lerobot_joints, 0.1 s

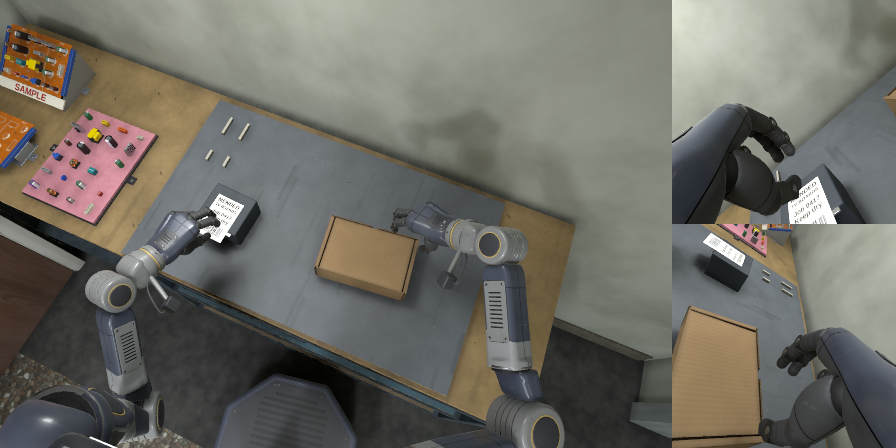R joints 54 74 -70 73 103 -72 -49, 569 -227 1066, 8 15 -99, 47 87 17, 57, tips 15 11 125, 23 83 126, 6 83 125, -10 40 66, -21 39 60. L joints 67 11 -47 123 47 -68 -31, 485 211 1065, 53 -20 -83, -76 34 -56, 21, tips 15 -31 123, 23 -66 125, 6 -68 124, -10 -40 65, -21 -39 59. Torso joints 644. Base. Camera 209 -139 1949, 37 8 -93, 22 -97 0
{"right_j1.pos": 53.7, "right_j2.pos": 73.6, "right_j3.pos": -69.7, "right_j4.pos": 73.3, "right_j5.pos": 102.6, "right_j6.pos": -71.8, "right_j7.pos": -49.2, "right_grip.pos": 59, "right_thumb_x.pos": 15.1, "right_thumb_y.pos": 10.8, "right_thumb_z.pos": 124.7, "right_index_x.pos": 23.4, "right_index_y.pos": 82.9, "right_index_z.pos": 125.6, "right_middle_x.pos": 5.8, "right_middle_y.pos": 82.6, "right_middle_z.pos": 124.7, "right_ring_x.pos": -9.7, "right_ring_y.pos": 40.1, "right_ring_z.pos": 66.1, "right_little_x.pos": -21.5, "right_little_y.pos": 39.5, "right_little_z.pos": 59.5, "left_j1.pos": 67.1, "left_j2.pos": 10.6, "left_j3.pos": -46.9, "left_j4.pos": 123.0, "left_j5.pos": 47.5, "left_j6.pos": -67.8, "left_j7.pos": -31.3, "left_grip.pos": 22, "left_thumb_x.pos": 15.4, "left_thumb_y.pos": -31.1, "left_thumb_z.pos": 123.4, "left_index_x.pos": 23.1, "left_index_y.pos": -66.5, "left_index_z.pos": 124.9, "left_middle_x.pos": 6.4, "left_middle_y.pos": -67.6, "left_middle_z.pos": 124.3, "left_ring_x.pos": -10.1, "left_ring_y.pos": -40.2, "left_ring_z.pos": 65.0, "left_little_x.pos": -21.1, "left_little_y.pos": -39.2, "left_little_z.pos": 59.1, "t1.pos": 643.8, "forward.pos": 0.0, "left.pos": 0.0, "turn_left.pos": 0.0}

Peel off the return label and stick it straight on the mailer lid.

{"right_j1.pos": 53.6, "right_j2.pos": 73.6, "right_j3.pos": -69.7, "right_j4.pos": 73.2, "right_j5.pos": 102.6, "right_j6.pos": -71.8, "right_j7.pos": -49.2, "right_grip.pos": 59, "right_thumb_x.pos": 15.4, "right_thumb_y.pos": 10.0, "right_thumb_z.pos": 124.8, "right_index_x.pos": 24.2, "right_index_y.pos": 82.5, "right_index_z.pos": 125.8, "right_middle_x.pos": 5.8, "right_middle_y.pos": 82.7, "right_middle_z.pos": 124.8, "right_ring_x.pos": -9.7, "right_ring_y.pos": 40.0, "right_ring_z.pos": 66.1, "right_little_x.pos": -21.3, "right_little_y.pos": 38.8, "right_little_z.pos": 59.6, "left_j1.pos": 73.4, "left_j2.pos": -2.8, "left_j3.pos": -43.3, "left_j4.pos": 122.7, "left_j5.pos": 56.2, "left_j6.pos": -63.9, "left_j7.pos": -49.8, "left_grip.pos": 25, "left_thumb_x.pos": 14.6, "left_thumb_y.pos": -26.1, "left_thumb_z.pos": 124.0, "left_index_x.pos": 23.9, "left_index_y.pos": -67.3, "left_index_z.pos": 125.6, "left_middle_x.pos": 6.4, "left_middle_y.pos": -67.4, "left_middle_z.pos": 125.0, "left_ring_x.pos": -9.8, "left_ring_y.pos": -40.3, "left_ring_z.pos": 65.8, "left_little_x.pos": -21.4, "left_little_y.pos": -39.2, "left_little_z.pos": 59.8, "t1.pos": 643.8, "forward.pos": 0.0, "left.pos": 0.1, "turn_left.pos": 0.0}
